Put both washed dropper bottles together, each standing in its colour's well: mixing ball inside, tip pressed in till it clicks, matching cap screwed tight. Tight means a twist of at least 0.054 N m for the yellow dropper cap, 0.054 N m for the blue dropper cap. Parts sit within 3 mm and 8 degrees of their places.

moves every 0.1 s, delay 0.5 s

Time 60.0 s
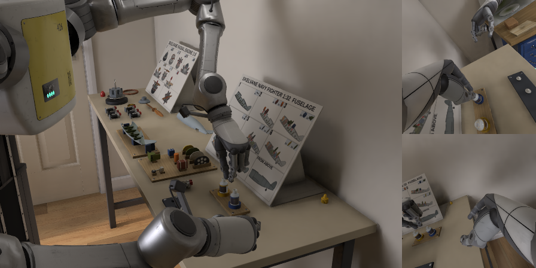C522 R514628431504557582600500495030t513519634i516583636m507547580r489543571e418573343 L516627490499600500441500581000t517458634i517440635m507453575r489455567e499520578

hold
hold
L497505501
L496511501
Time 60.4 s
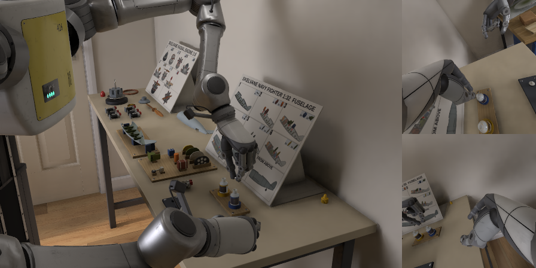C522 R514628431504557582600500495030t513519634i516583636m507547580r489543571e418573343 L519628491499600500433500574000t517458634i517440635m507453575r489455567e499521578

L497513501
L498512501
L499508501
L499505501
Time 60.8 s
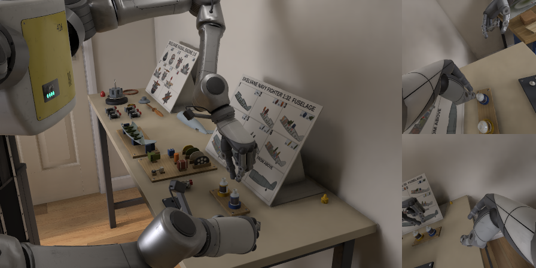C522 R514628431504557582600500495030t513519634i516583636m507547580r489543571e418573343 L519628491500600500433500574000t517458634i517440635m507453575r489455567e499521578

L499502501
hold
hold
hold
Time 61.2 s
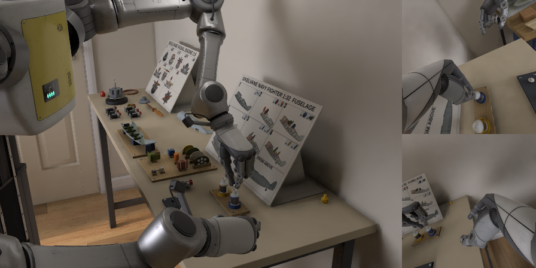C522 R514628431504557582600500495030t513519634i516583636m507547580r489543571e418573343 L518634491500600500433500574000t517458634i517440635m507453575r489455567e500526578

L500499501
L501499501
hold
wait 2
Lt500498500i500502500
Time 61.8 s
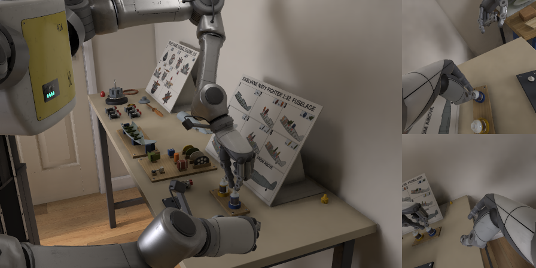C522 R514628431504557582600500495030t513519634i516583636m507547580r489543571e418573343 L518635491500600500433500574000t517458634i517440635m507453575r489455567e500528578

Lt500499500i500501500
L499500501t500501500i500499500
hold
Lt500501500i500499500
Lt500502500i500498500
